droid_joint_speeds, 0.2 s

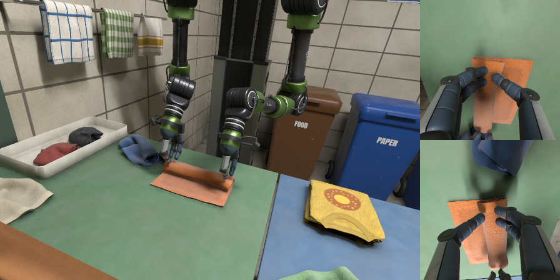R joints -29 -16 122 -19 -73 -150, 385 -86 863, -2 0 -100, -100 1 2, 16, tips 0 -17 145, 12 16 147, -12 16 146. L joints -24 -18 124 -16 -70 -155, 384 115 860, -2 0 -100, 100 0 -2, 7, tips 0 12 144, 12 -12 145, -12 -12 145. Torso joints 656. Base. Camera 1011 264 1273, -86 -29 -43, -36 93 8

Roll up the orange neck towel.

[-0.15, -0.21, 0.14, -0.14, 0.13, 0.16, 0.87, 0.000, 0.000, 0.000, 0.000, 0.000, 0.000, 0.000, 0.000, 0.000, -0.13, -0.19, 0.13, -0.13, 0.10, 0.17, 0.87, 0.000, 0.000, 0.000, 0.000, 0.000, 0.000, 0.000, 0.000, 0.000, 0.000, 0.000, 0.000, 0.00]
